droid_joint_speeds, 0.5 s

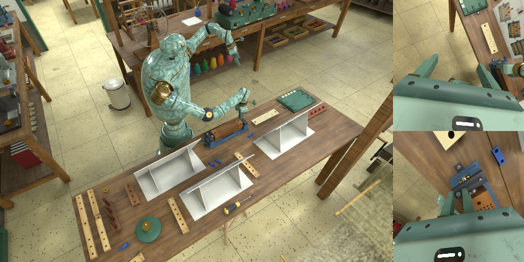R joints 64 -3 -55 62 87 -125 -109, 539 6 88, 0 0 -100, 38 -92 0, 19. L joints 129 69 -101 126 117 -104 -83, 462 312 355, 46 6 -88, 15 -99 1, 92. Torso joints 321. Base. Camera 588 -1213 1279, -21 64 -74, 97 25 -6

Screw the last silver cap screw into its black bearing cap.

[-0.01, -0.01, 0.02, 0.01, -0.01, -0.03, 1.08, 0.93, 0.00, 0.00, 0.00, 0.00, 0.00, 0.00, 0.00, 0.16, 0.000, 0.000, 0.000, 0.000]
